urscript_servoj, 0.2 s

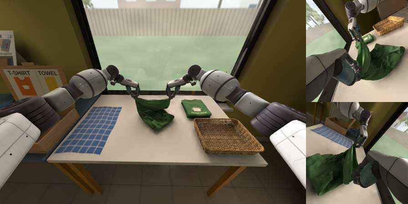R joints 104 33 -67 63 106 -66 -52, 921 -137 152, 5 14 -99, 31 94 15, 0, tips 19 46 154, 30 58 153, 6 60 154. L joints 108 31 -74 55 114 -65 -58, 940 142 141, 3 -14 -99, -29 95 -14, 0, tips 23 -49 153, 39 -61 155, 6 -61 154. Torso joints 412. Base. Head 0 35. Camera 233 0 581, 82 0 -57, 0 -100 0
servoj([1.8128, 0.5790, -1.1708, 1.0956, 1.8530, -1.1441, -0.8993]) # right
rq_move(255) # right
set_thumb([0.019, 0.046, 0.154]) # right
set_index([0.030, 0.058, 0.153]) # right
set_middle([0.006, 0.060, 0.154]) # right
servoj([1.8783, 0.5380, -1.2960, 0.9640, 1.9821, -1.1392, -1.0147]) # left
rq_move(255) # left
set_thumb([0.023, -0.049, 0.153]) # left
set_index([0.039, -0.061, 0.155]) # left
set_middle([0.006, -0.061, 0.154]) # left
set_torso([0.412])
set_base([0.000, 0.000, 0.0000])
set_head([-0.0002, 0.6093])

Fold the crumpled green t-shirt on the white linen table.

set_thumb([0.021, 0.052, 0.152]) # right
set_index([0.030, 0.057, 0.153]) # right
set_middle([0.006, 0.059, 0.154]) # right
servoj([1.8783, 0.5374, -1.2960, 0.9631, 1.9822, -1.1396, -1.0151]) # left
set_thumb([0.025, -0.072, 0.143]) # left
set_index([0.029, -0.046, 0.147]) # left
set_middle([0.007, -0.053, 0.150]) # left
